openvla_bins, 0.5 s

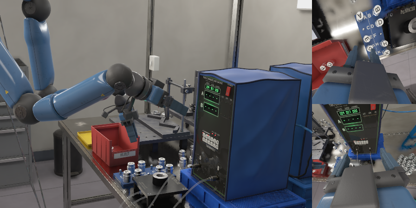R 55 8 1254, 71 38 60, 56 22 -80, 94. L -94 142 1692, 27 94 21, -6 23 -97, 39. Base. Camera 707, 4 -97 -24

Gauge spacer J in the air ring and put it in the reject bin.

128 128 128 128 128 128 255 103 84 210 130 78 115 107 128 128 128
